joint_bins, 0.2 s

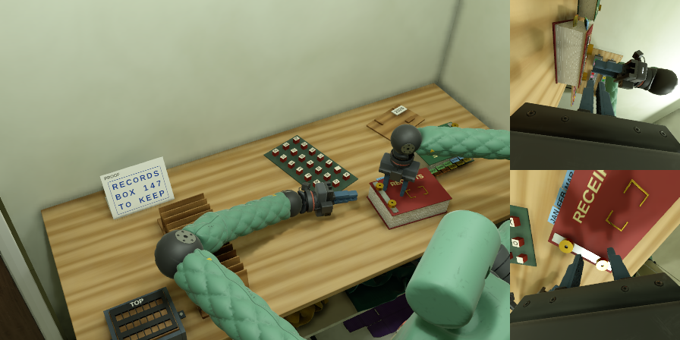R joints 28 92 -23 134 -86 92 112, 493 -470 112, 0 0 -100, -93 -36 0, 44. L joints 95 6 -115 94 32 44 -38, 569 -362 103, -56 -83 0, 1 0 100, 7. Torso joints 539. Base. Camera -101 680 1388, 52 -49 -70, -68 -73 -1

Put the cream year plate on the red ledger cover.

128 129 129 109 129 129 116 101 128 128 128 128 128 128 128 19 128 128 128 128
